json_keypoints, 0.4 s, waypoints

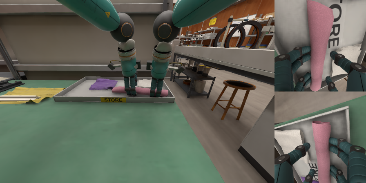R 592 -81 31, 35 -1 -94, -92 21 -34, 46, tips 0 -33 145, 12 29 146, -12 31 146. L 610 13 32, 32 -13 -94, 93 -16 34, 47, tips 0 33 145, 12 -31 146, -12 -32 146. Base. Head 0 26. Camera 200 0 211, 90 0 -44, 0 -100 0
{"right": {"points": [550.1, -80.1, 143.1, 621.8, -87.8, 41.7, 561.4, -74.2, 19.3], "thumb": [0.0, -33.1, 145.3], "index": [11.5, 28.7, 145.7], "middle": [-11.5, 31.2, 146.1]}, "left": {"points": [571.2, 28.2, 144.6, 640.7, 7.4, 43.3, 578.5, 17.9, 20.6], "thumb": [0.0, 32.6, 145.4], "index": [11.5, -31.1, 146.2], "middle": [-11.5, -32.0, 146.3]}, "base": [0.0, 0.0, 0.000], "head": [-0.002, 0.451]}

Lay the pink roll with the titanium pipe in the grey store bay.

{"right": {"points": [552.5, -80.4, 144.9, 627.1, -88.8, 44.5, 560.9, -73.9, 20.0], "thumb": [0.0, -33.6, 145.2], "index": [11.5, 40.9, 146.5], "middle": [-11.5, 31.9, 146.1]}, "left": {"points": [574.8, 27.1, 146.9, 644.9, 6.2, 45.8, 581.5, 16.9, 22.7], "thumb": [0.0, 33.0, 145.5], "index": [11.5, -31.9, 146.4], "middle": [-11.5, -32.4, 146.2]}, "base": [0.0, -0.1, 0.000]}
